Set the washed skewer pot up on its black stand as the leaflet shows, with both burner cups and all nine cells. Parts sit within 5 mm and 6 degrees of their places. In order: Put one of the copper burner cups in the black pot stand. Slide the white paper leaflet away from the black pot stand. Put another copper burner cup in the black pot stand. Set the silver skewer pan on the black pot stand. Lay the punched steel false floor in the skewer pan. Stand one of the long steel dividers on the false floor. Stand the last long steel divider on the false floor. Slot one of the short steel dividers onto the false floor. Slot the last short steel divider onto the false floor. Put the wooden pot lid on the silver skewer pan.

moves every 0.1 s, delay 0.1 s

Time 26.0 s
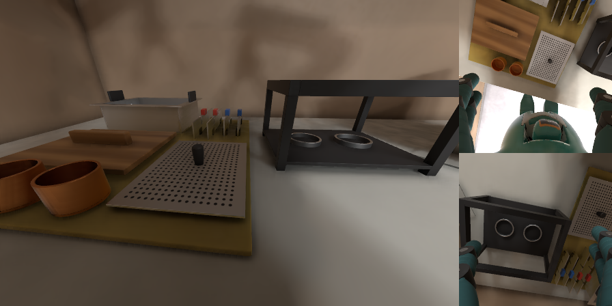C525 R545469306499600500402499482126t500425646i512574647m488574647e615426282 L475445307500600499598500519126t500575645i512426647m488426647e418406264

hold
R500496499e500506506 L500496499e498506507
R500488499501500500500e499513514 L500488498501500500500e497512517
R500482500e497513518 L501481499e499512520
R500482500e494511517 L500481500e503508518
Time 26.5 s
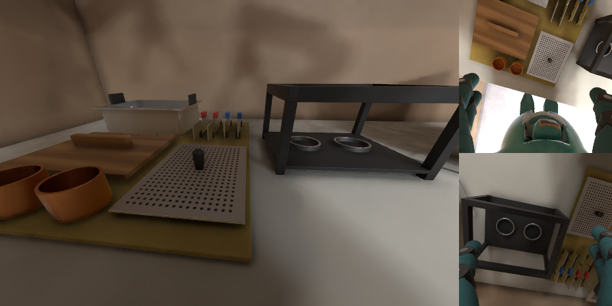C526 R541467307499600502402500482126t500425646i512574647m488574647e610431287 L471444308500600501598500519126t500575645i512426647m488426647e412411269

R500488501e492515516 L499489501e504509515
R500498501499500500500e492521516 L499500502499500500500e502510510
R499503501e495516510
L500501501
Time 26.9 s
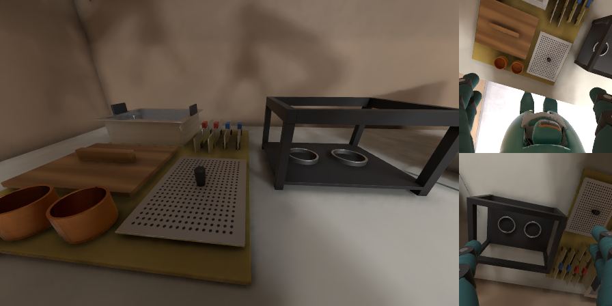C526 R542471304499600500402499481126t500425646i512574647m488574647e609445292 L472448305500600500598500520126t500575645i512426647m488426647e415423271

hold
R500499500
Rt500505500i500495500m500495500 L499500500t500495500i500505500m500505500
Rt500512500i500488500m500488500 L492503501t500488500i500512500m500512500e493499496
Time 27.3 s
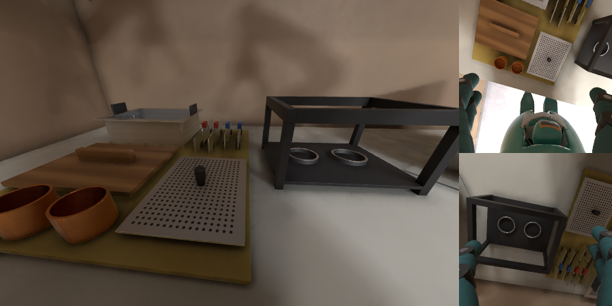C526 R542471305499600501402499481126t500425646i512574647m488574647e608446293 L472448305500600500598500520126t500575645i512426647m488426647e415423271

L483507503501501501500t500488500i500512500m500512500e484495488
Rt500510499i500489499m500489499 L472512504503502501500t500490500i500511500m500511500e475492480
Rt500507500i500489500m500489500 L463517506505503501500t500493500i500511500m500511500e468492474
Rt500506500i500489500m500489500 L458521510505504500500t500494500i500511500m500511500e467497474
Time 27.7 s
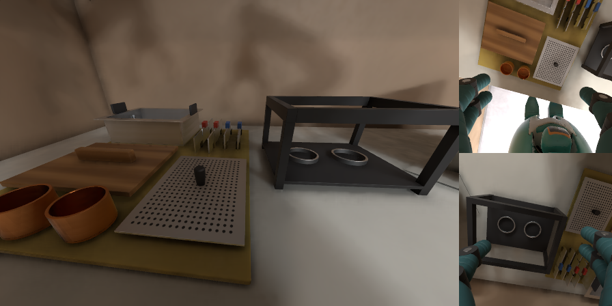C526 R542471305499600501402499481104t500438646i512560647m488560647e608446293 L463452307499600503598501518105t500562646i512440647m488440647e409421266

Rt500505500i500488500m500488500 L458522514505504500500t500494500i500511500m500511500e470505479
Rt500506500i500490500m500490500 L461524520506504501500t500494500i500511500m500511500
Rt500507500i500496500m500496500 L465524526506504501500t500493500i500511500m500511500
Rt500508500i500496500m500496500 L469525530506504501500t500492500i500511500m500511500
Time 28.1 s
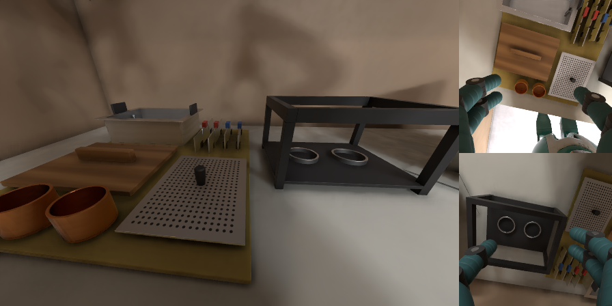C526 R542471305499600501402499481084t500445646i512547647m488547647e608446293 L445462314499599511599500511084t500555646i512453647m488453647e396423258

Rt500509500 L472526533507504501500t500491500i500512500m500512500
Rt500505501i500492500m500492500 L475526536507504501500t500491500i500512500m500512500
Rt500501500i500499500m500499500 L476525537506504500500t500491500i500512500m500512500
Ri500499500m500499500 L478525537506504500500t500492500i500512500m500512500
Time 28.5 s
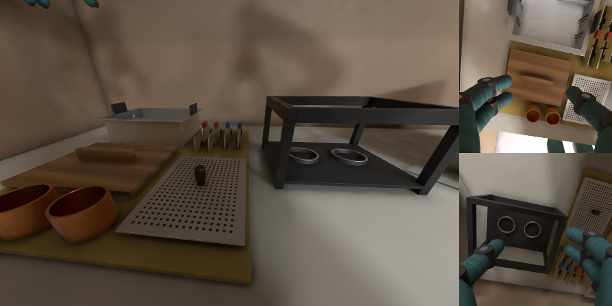C526 R542471305499600501402499481072t500453646i512542647m488542647e608446293 L433473329499598520600500505061t500545646i512466647m488466647e391431258

Rt500511498i500493499m500493499 L479525538507504501500t500489500i500506500m500506500
Rt500502500i500502500m500502500 L480524539507504501500t500488500i500506500m500506500
Rt500501500 L481524540507504500500t500488500i500504500m500504500
L483525540507504500500t500497499i500502499m500502499
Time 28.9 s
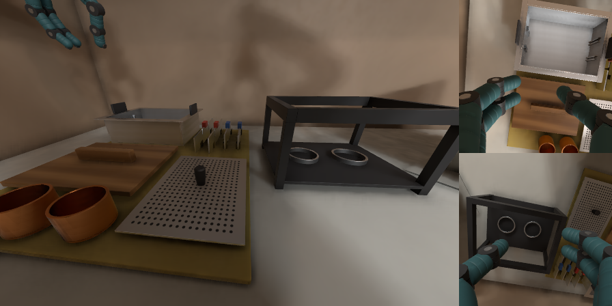C526 R542471305499600501402500481065t500458645i512540646m488540646e608446293 L424484346500596529600501499040t500532646i512475647m488475647e391438262

L484525541507504500500t500491497i500509498m500509498
L484524541507504499500t500495500i500501500m500501500
L485524540507504499500t500491498i500505499m500505499
L488527534506503500500t500485496i500510497m500510497
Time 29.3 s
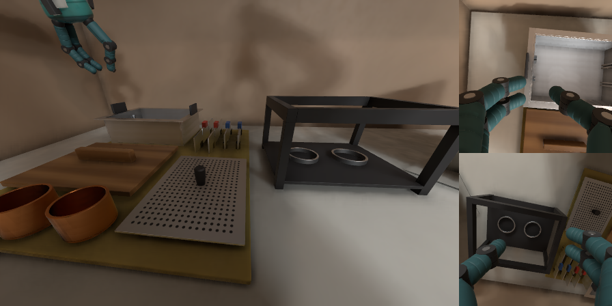C526 R542471305499600501402500481071t500455646i512544647m488544647e608446293 L416495363503593537600500493027t500524645i512481646m488481646e394447269

L492528525504502500500t500498500i500500499m500500499
L496524514t500504502i500495501m500495501
L499517505t500508503
L500509500501500500500
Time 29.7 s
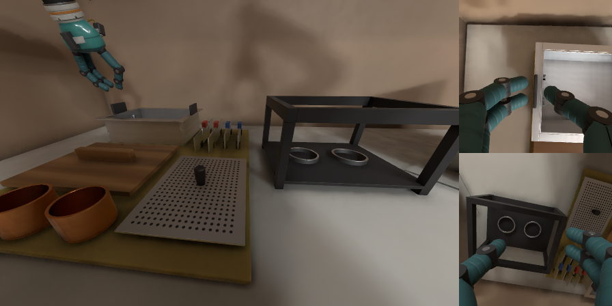C526 R542471305499600501402500481071t500455646i512544647m488544647e608446293 L413506372504591541599500490022t500520645i512481645m488481645e400455274

hold
hold
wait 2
R499501501
R497502503501501501500
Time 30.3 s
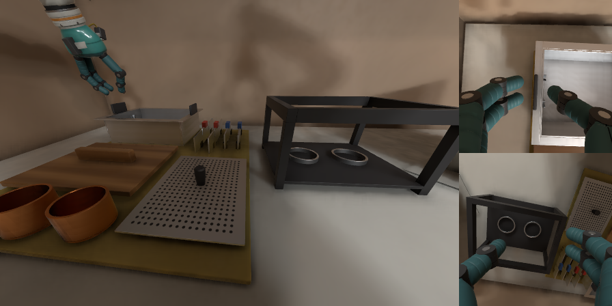C526 R542471305499600501402499481071t500455646i512544647m488544647e608446293 L413507372504591542599500490028t500523645i512478646m488478646e399456274

R495504506502501502500
R492507509503501503500
R489509512505502505500
R486510515506503506500
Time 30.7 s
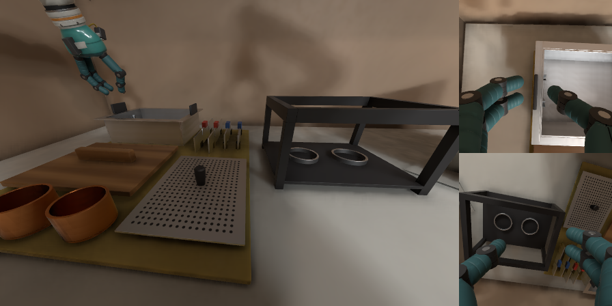C526 R540472307497600503402497482071t500455646i512544647m488544647e608447293 L413507372504591542599500490028t500523645i512478646m488478646e399456274

R484512517508503506500
R482513520509502507500e499506502
R479514523510502509500e501507501
R477513526511502510500e501510502
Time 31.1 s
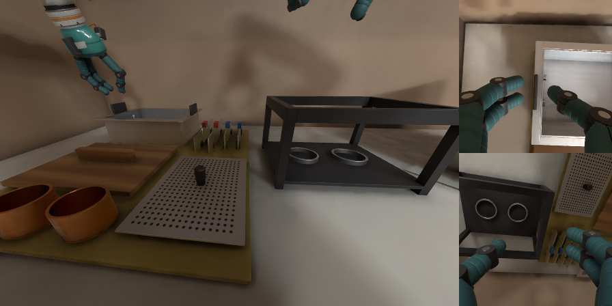C526 R533477315488598515402490486071t500455646i512544647m488544647e607450294 L413507372504591542599500490028t500523645i512478646m488478646e399456274

R476513528513501511500e501512502
R474512528515500512500e500512502
R472511528516498512500e501513502 L500501500
R471507527517497513500
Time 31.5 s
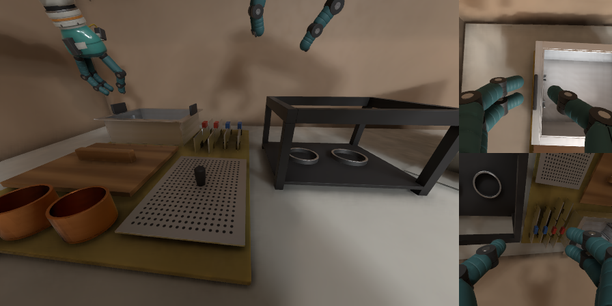C526 R522483327473591533404477484071t500455646i512544647m488544647e607455296 L413508372504591542599500490028t500523645i512478646m488478646e399456274

R470505525517495514500
R468503522518493514500
R467500518520491515500e499518501
R466497511521489515500e500518500
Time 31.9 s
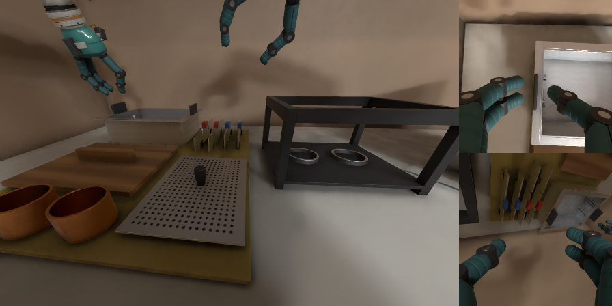C526 R508485339454573551411465470072t500455646i512544647m488544647e606462297 L413507372504591542599500490028t500523645i512478646m488478646e399456274

R466494504521487515500e501518499
R465491496522485515500e500519499
R465489486522482514500e499520499
R465486477524479513500e499520500
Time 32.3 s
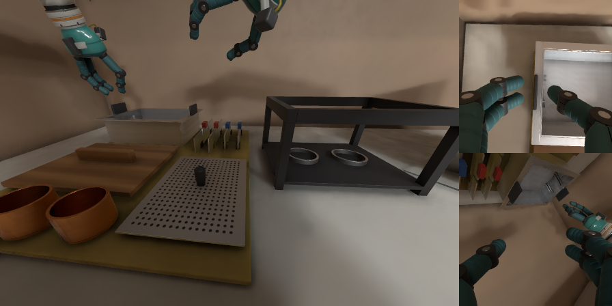C526 R492482342431543558428461443072t500455646i512544647m488544647e606470297 L413507372504591542599500490028t500523645i512478646m488478646e399456274

R466482468526477512500e497519500
R468480458527475511500e495518501
R471477450530474511500e493515502
R473479442534472510500e490513504
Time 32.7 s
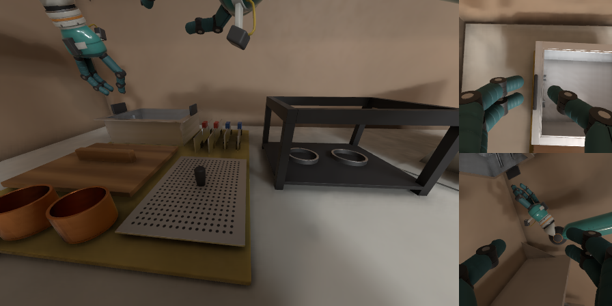C526 R477474327409509540459479411072t500455646i512544647m488544647e604477297 L413507372504591542599500490028t500523645i512478646m488478646e399456274

R477479436538471508500
R482484432541471507500
R487491429543471506500
R491498431545472506500e479499511
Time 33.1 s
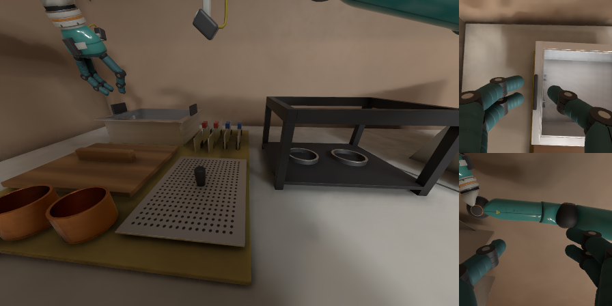C526 R467465299401487496500530405072t500455646i512544647m488544647e599482300 L413508372504591542599500490028t500523645i512478646m488478646e399456274

R496507436547472506500e477498512
R500519444548473504500e476495511
R503527453548474503500e475491511
R505533463547475503500e475489510
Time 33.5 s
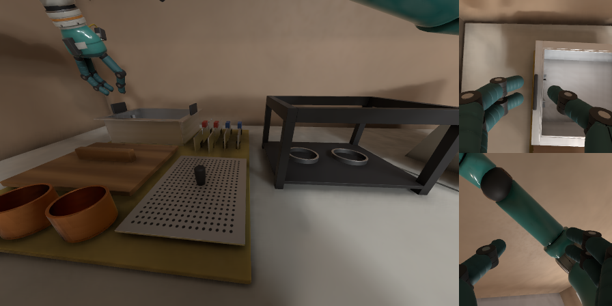C526 R465468270413500451527584452072t500455646i512544647m488544647e589480305 L413508372504591542599500490028t500523645i512478646m488478646e399456274

R507538476545476501500e476489509
R507539487544477500500e476488508
R507539498541479499500e477488507
R506537507539482498500e478488506
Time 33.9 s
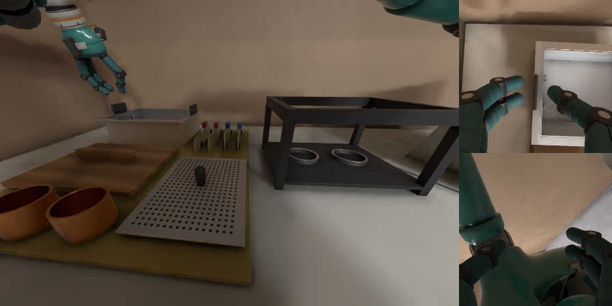C526 R468485258434539435528592526072t500455646i512544647m488544647e579476308 L413508372504591542599500490028t500523645i512478646m488478646e399456274

R505532514537484497500e479488505
R505527519534485496500e480488504
R504522523531487495500e482488503
R502517526529489495500e483489502
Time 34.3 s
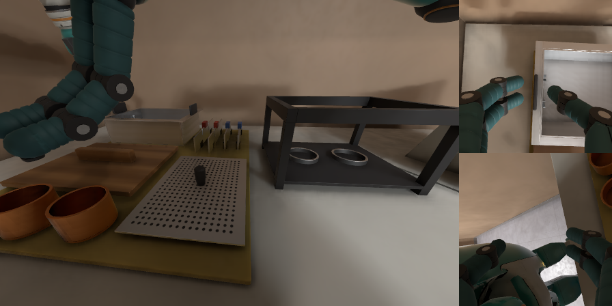C526 R471500263452573452517562577072t500455646i512544647m488544647e570471311 L413507372504591542599500490028t500523645i512478646m488478646e399456274

R501512526526490495500e484490502
R501509524523492495500e487491502
R501505522520494496500e489493501
R501502520517495497500e491493500
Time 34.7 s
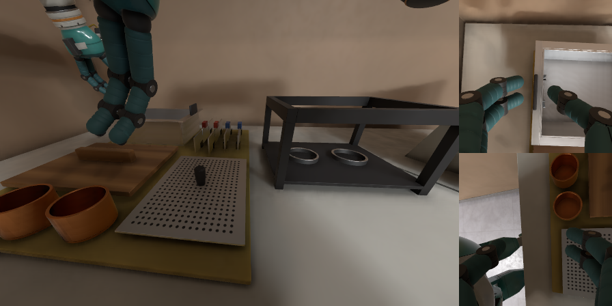C526 R472507275463590478507526596072t500455646i512544647m488544647e563467311 L413508372504591541599500490028t500523645i512478646m488478646e399456274

R500501517514496497500e492494500
R500500513511497497500e493495500
R500499510508498498500e495497500
R500500506505499499500
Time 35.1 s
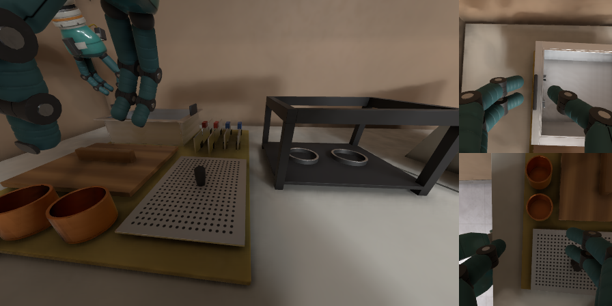C526 R472507283468595496501504600072t500455646i512544647m488544647e560465311 L413508372504591542599500490028t500523645i512478646m488478646e399456274

hold
hold
hold
R500491500500505498500
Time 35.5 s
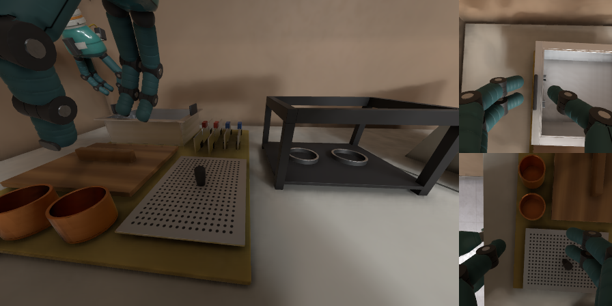C526 R472507285469595500501500600072t500455646i512544647m488544647e559465311 L413508372504591542599500490028t500523645i512478646m488478646e399456274

R498484500500511497500
R493489499500515497500
R488500498499517496500
R483510498499518495500
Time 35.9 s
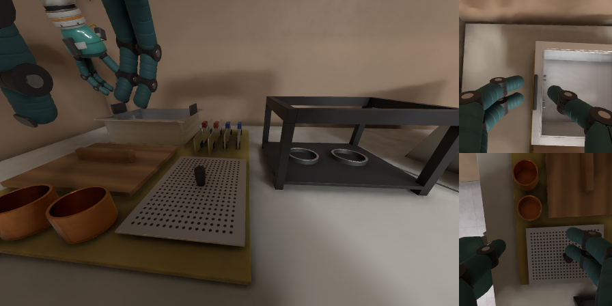C526 R471503285472596504514500599072t500455646i512544647m488544647e555460311 L413507372504591542599500490028t500523645i512478646m488478646e399456274

R479517497499517496500
R478521497498517496500
R479522498498517496500
R482524498499515497500
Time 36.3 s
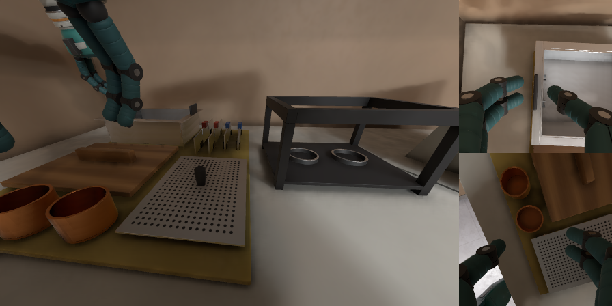C526 R463510284481598508540500592072t500455646i512544647m488544647e542461309 L413508372504591542599500490028t500523645i512478646m488478646e399456274

R486526498499511498500
R493524499
R498519500500502500500
R500511500
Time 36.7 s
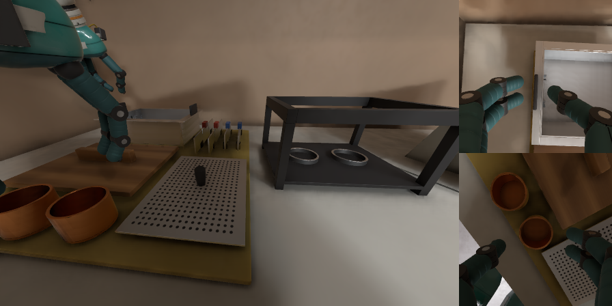C526 R457520283486599509554500584072t500455646i512544647m488544647e534466307 L413508372504591542599500490028t500523645i512478646m488478646e399456274

hold
L500500500
hold
R500500500
R500506501
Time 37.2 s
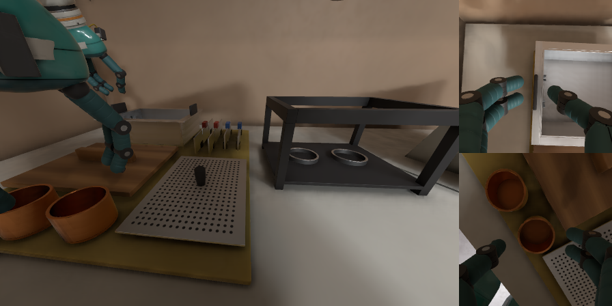C526 R457523283486599509555500584072t500455646i512544647m488544647e534467307 L413508372504591542599500490028t500523645i512478646m488478646e399456274

R499513501
R499516500
R500517500
R500515500
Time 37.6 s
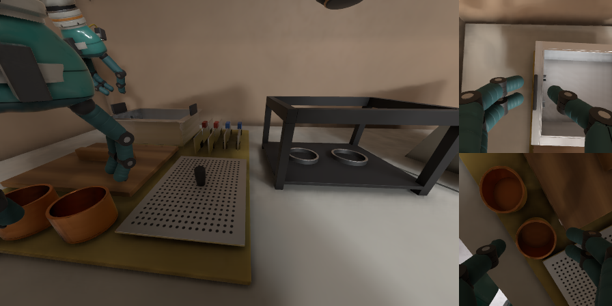C526 R457528283486599509555500584072t500455646i512544647m488544647e534470307 L413508372504591542599500490028t500523645i512478646m488478646e399456274

R500513500500499501500
R500508500
hold
hold
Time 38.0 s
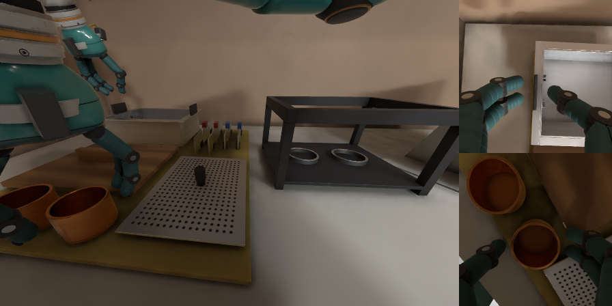C526 R457533283485598509554500584072t500455646i512544647m488544647e534473307 L413508372504591542599500490028t500523645i512478646m488478646e399456274

Rt500504500i500496500m500496500
Rt500512500i500488500m500488500
hold
Rt500510500i500489500m500489500
Rt500505499i500496499m500496499
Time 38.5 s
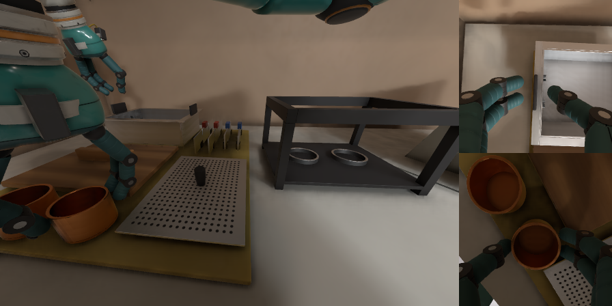C526 R457533283485598509554500584052t500465646i512534647m488535647e534473307 L413508372504591542599500490028t500523645i512478646m488478646e399456274

Rt500510498i500493499m500492499
Rt500516495i500489497m500488497
Rt500517495i500488497m500487497
R500498500t500517495i500486497m500486497
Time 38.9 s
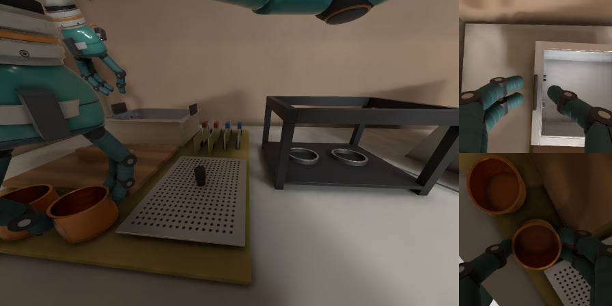C526 R457533283485598509554500584048t500468645i512533646m488533647e534473307 L413508372504591542599500490028t500523645i512478646m488478646e399456274

R500490500t500517496
R501480501
R506470504500499500500
R514464508500497500500
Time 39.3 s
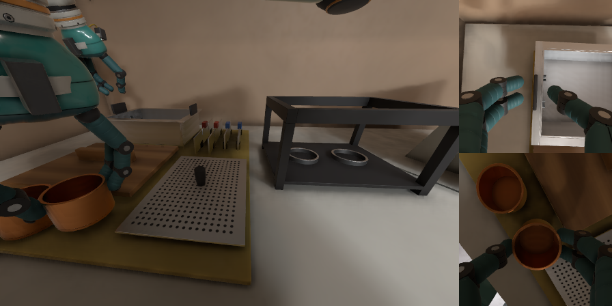C526 R457527284485598509554500584048t500468645i512532646m488533646e534471307 L413508372504591542599500490028t500523645i512478646m488478646e399456274

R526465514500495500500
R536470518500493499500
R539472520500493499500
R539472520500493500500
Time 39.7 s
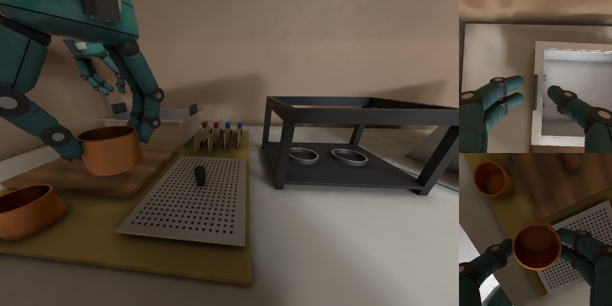C526 R469513290484598508547500588048t500468645i512532646m488533646e546463310 L413508372504591542599500490028t500523645i512478646m488478646e399456274

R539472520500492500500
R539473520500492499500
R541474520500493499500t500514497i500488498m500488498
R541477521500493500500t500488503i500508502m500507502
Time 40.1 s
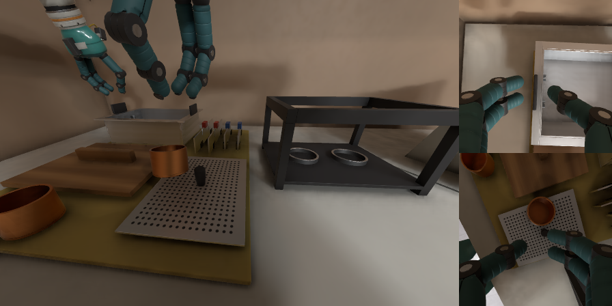C526 R486500299483598507536500593021t500483642i512521644m488521644e566457311 L413508372504591542599500490028t500523645i512478646m488478646e399456274

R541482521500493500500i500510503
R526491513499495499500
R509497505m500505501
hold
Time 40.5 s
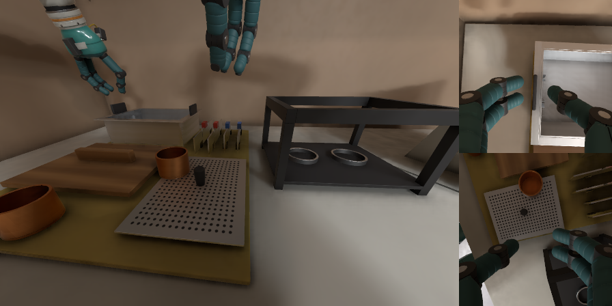C526 R500494305483598505528501596041t500471645i512529647m488528646e582455307 L413508372504591542599500490028t500523645i512478646m488478646e399456274

hold
hold
R494505501t500498501i500502500m500502500
R485512503t500489501i500510500m500510500
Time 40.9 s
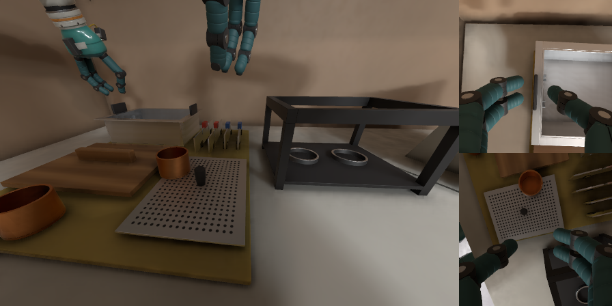C526 R500494306483598505529500596042t500470645i512529647m488529647e582455308 L413508372504591542599500490028t500523645i512478646m488478646e399456274

R475520506500501500500t500485500i500514500m500514500
R467526508
R462530508500501500500i500508500
R462531508501502500500
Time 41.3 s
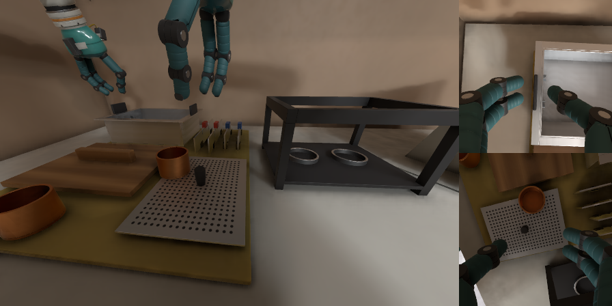C526 R488504308484599504529501596068t500456645i512542647m488542647e573459310 L413508372504591542599500490028t500523645i512478646m488478646e399456274

R468533507
R476533505m500501500
R487527503
R496519501
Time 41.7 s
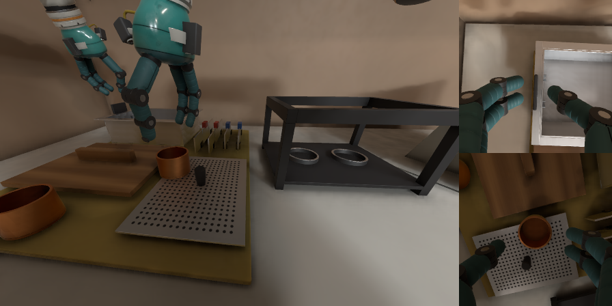C526 R476518311484599505531500595072t500455645i512544647m488543647e560467311 L413508372504591542599500490028t500523645i512478646m488478646e399456274

R500511500
hold
hold
R500506499500501500500
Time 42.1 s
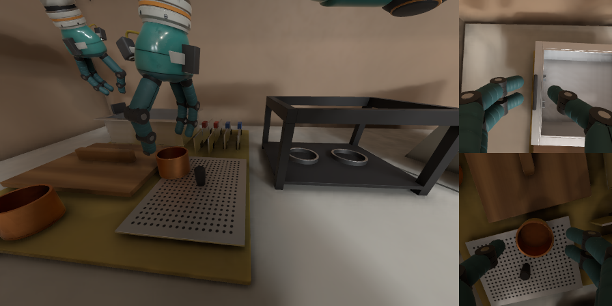C526 R475522311484599506531500595072t500455645i512544647m488544647e559470311 L413508372504591542599500490028t500523645i512478646m488478646e399456274

R501512498
R501515498
R501514499
R500513500
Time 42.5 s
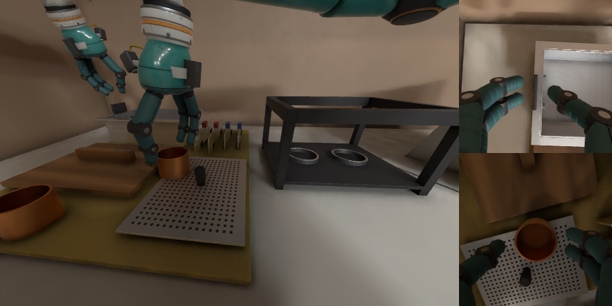C526 R475527311484599506532500595072t500455645i512544647m488544647e559472311 L413508372504591542599500490028t500523645i512478646m488478646e399456274

R500511500
R500506500
R500502500
hold
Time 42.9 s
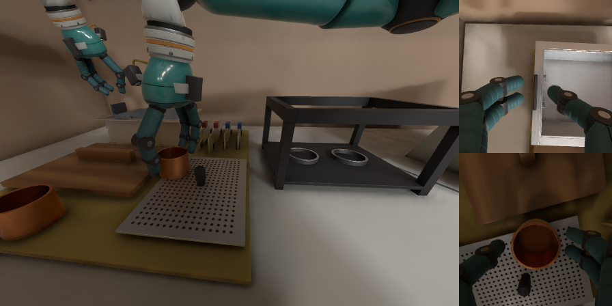C526 R475530311484599506532500595072t500455645i512544647m488544647e559475311 L413508372504591542599500490028t500523645i512478646m488478646e399456274

Rt500509500i500492500m500492500
Rt500512500i500488500m500488500
Rt500512500i500488500m500488500
Rt500502500i500499500m500498500
Rt500507499i500495499m500495499
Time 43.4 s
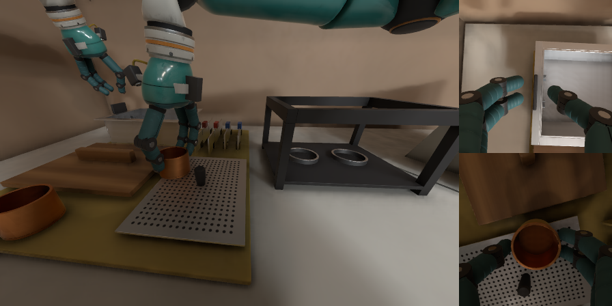C526 R475530311484599506532500595051t500465645i512534647m488534647e559475311 L413508372504591542599500490028t500523645i512478646m488478646e399456274

Rt500513497i500491498m500491498
Rt500517496i500487497m500487497
hold
R500494500t500516496i500487497m500486497
R500485500i500487498m500486498
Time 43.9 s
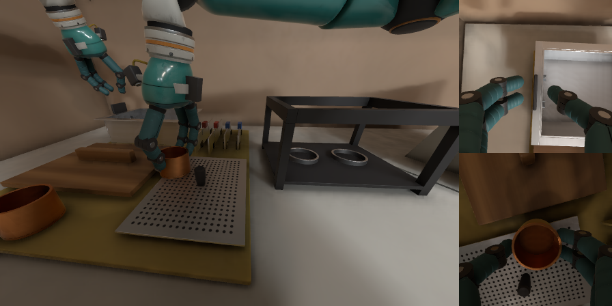C526 R475530311484599506532500595048t500467645i512533646m488533646e559475311 L413508372504591542599500490028t500523645i512478646m488478646e399456274

R500472500
R500459500
R508454502500499500500
R522458506500497500500
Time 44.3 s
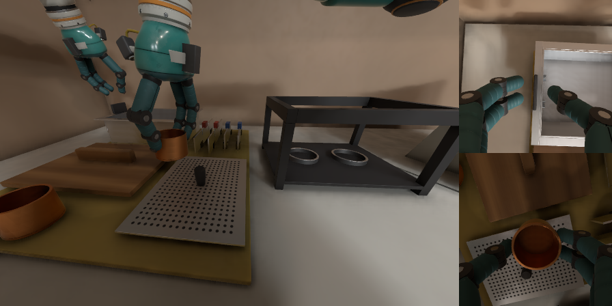C526 R475519311484598506532500595048t500467645i512532646m488532646e559469311 L413508372504591542599500490028t500523645i512478646m488478646e399456274

R535464509499496500500
R541467510499495500500
R544469510500494500500
R545472510500494500500
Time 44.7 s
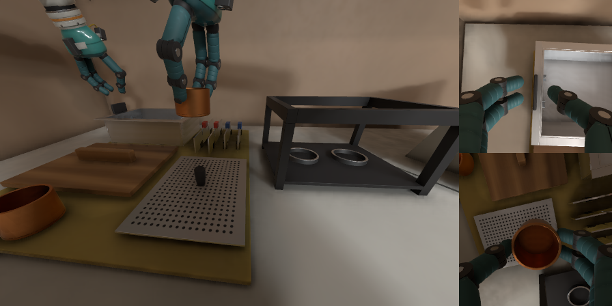C526 R489502314483598504526500596048t500467645i512532646m488532647e572460310 L413508372504591542599500490028t500523645i512478646m488478646e399456274

R547476511500495499500
R549480512500495499500e542488484
R550484512499495500500
R551488512499495500500
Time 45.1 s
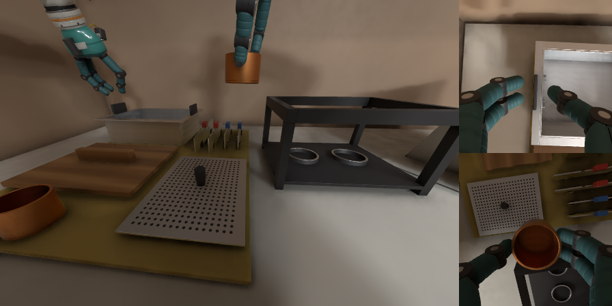C526 R509491319483598504518500598048t500467645i512532646m488532647e590455305 L413508372504591542599500490028t500523645i512478646m488478646e399456274

R552494512500494499500
R553498512500494499500
R547507511500496499500
R534520508500497500500
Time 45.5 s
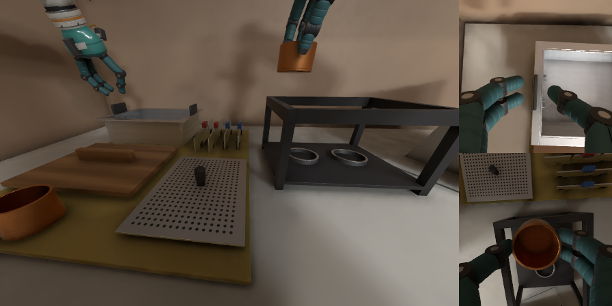C526 R532488324482598502510500600048t500467645i512532646m488532647e608454295 L413508372504591542599500490028t500523645i512478646m488478646e399456274

R520532504
R508538502
R501540501e505511497
R499540500e502511499
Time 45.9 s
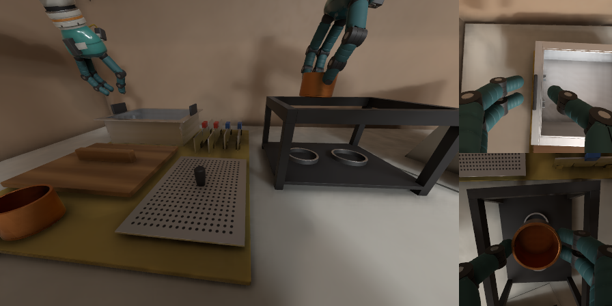C526 R542500326482598501507500600048t500467645i512532647m488532647e616458289 L413508372504591542599500490028t500523645i512478646m488478646e399456274

R500540499
R500539499
R500534499
R499523500500500500500
